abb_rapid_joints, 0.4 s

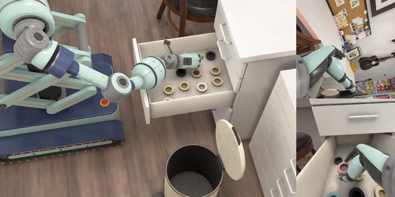R joints 55 22 -86 63 2 -27 121, 698 -68 70, 29 54 -79, 94 -32 13, 27, tips 15 17 124, 16 73 125, 6 44 63, -10 42 56. L joints 42 13 -9 128 41 -73 111, 547 68 612, 28 -95 16, -94 -23 24, 96, tips 15 12 123, 21 -106 124, 4 -106 125, -13 -107 122. Torso joints 114. Camera 303 -1241 1812, 7 49 -87, 99 -17 -1
T_ROB_R: MoveAbsJ [54.5,22.4,-85.9,62.7,1.9,-26.5,121.4], vmax, fine, tool0;
T_ROB_R: g_MoveTo 26.6;
T_ROB_R: Set_thumb [15.0,17.1,124.0];
T_ROB_R: Set_index [15.6,73.1,125.2];
T_ROB_R: Set_middle [6.4,44.1,63.5];
T_ROB_R: Set_ring [-10.1,42.2,56.3];
T_ROB_L: MoveAbsJ [42.1,13.1,-8.7,128.0,41.1,-72.6,111.2], vmax, fine, tool0;
T_ROB_L: g_MoveTo 96.0;
T_ROB_L: Set_thumb [15.0,11.9,123.1];
T_ROB_L: Set_index [21.1,-105.6,124.2];
T_ROB_L: Set_middle [4.0,-106.2,125.3];
T_ROB_L: Set_ring [-12.6,-106.9,121.5];
Set_torso [114.0];

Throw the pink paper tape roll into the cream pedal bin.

T_ROB_R: MoveAbsJ [45.6,37.2,-74.8,86.6,-20.8,-37.8,131.0], vmax, fine, tool0;
T_ROB_R: g_MoveTo 11.8;
T_ROB_R: Set_thumb [16.1,33.0,121.3];
T_ROB_R: Set_index [17.1,58.6,122.3];
T_ROB_R: Set_middle [6.4,44.8,62.8];
T_ROB_R: Set_ring [-10.1,42.7,55.9];
T_ROB_L: MoveAbsJ [42.2,13.0,-8.7,128.0,41.0,-72.7,111.3], vmax, fine, tool0;
